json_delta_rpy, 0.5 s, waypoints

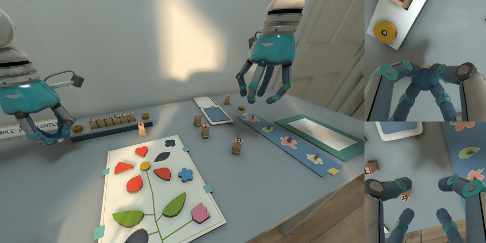R 437 -253 134, 1 0 -100, -81 -59 0, 47, tips 0 -30 124, 30 0 123, 0 30 124, -30 0 123. L 458 233 61, 0 -1 -100, -2 -100 1, 20, tips 0 17 122, 17 0 123, 0 -16 123, -16 0 123. Base. Head -10 33. Camera 164 -16 259, 82 -15 -55, -18 -98 0

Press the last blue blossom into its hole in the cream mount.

{"right": {"position": {"x": 0.0, "y": -0.1, "z": 0.0}, "thumb": {"thumb_x": 0.0, "thumb_y": -0.5, "thumb_z": -0.2}, "index": {"index_x": -0.1, "index_y": 0.0, "index_z": 0.0}, "middle": {"middle_x": 0.0, "middle_y": -0.1, "middle_z": 0.1}, "ring": {"ring_x": 0.1, "ring_y": 0.0, "ring_z": 0.1}}, "left": {"position": {"x": -12.0, "y": -205.6, "z": -2.4}, "rotation": {"roll": 0.1, "pitch": 0.2, "yaw": -2.3}, "grip": 0.04, "thumb": {"thumb_x": 0.0, "thumb_y": -8.6, "thumb_z": -4.1}, "index": {"index_x": -14.8, "index_y": 0.0, "index_z": -7.2}, "middle": {"middle_x": 0.0, "middle_y": 14.9, "middle_z": -8.1}, "ring": {"ring_x": 16.0, "ring_y": 0.0, "ring_z": -8.2}}}
